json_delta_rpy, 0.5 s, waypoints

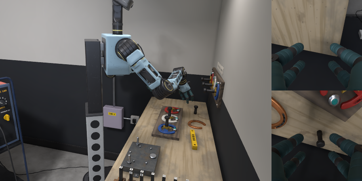R 545 -68 132, 41 6 -91, -4 100 4, 43, tips 19 -30 131, 19 30 131, -19 30 131, -19 -30 131. L 423 279 111, 39 5 -92, -81 50 -32, 44, tips 19 30 131, 19 -30 131, -19 -30 131, -19 30 131. Base. Camera -154 -1258 609, 24 92 -30, 97 -25 3

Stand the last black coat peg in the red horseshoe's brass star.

{"right": {"position": {"x": 64.8, "y": 20.1, "z": -28.4}, "rotation": {"roll": -2.6, "pitch": -0.7, "yaw": -0.1}, "thumb": {"thumb_x": 0.0, "thumb_y": -0.5, "thumb_z": 0.0}, "index": {"index_x": 0.0, "index_y": 0.2, "index_z": 0.0}, "middle": {"middle_x": 0.0, "middle_y": 0.6, "middle_z": 0.0}, "ring": {"ring_x": 0.0, "ring_y": -0.2, "ring_z": 0.0}}, "left": {"position": {"x": -0.3, "y": 0.3, "z": 0.0}, "thumb": {"thumb_x": 0.0, "thumb_y": -0.1, "thumb_z": 0.0}, "index": {"index_x": 0.0, "index_y": -0.2, "index_z": -0.2}, "middle": {"middle_x": 0.0, "middle_y": 0.0, "middle_z": 0.1}, "ring": {"ring_x": 0.0, "ring_y": 0.0, "ring_z": -0.5}}}
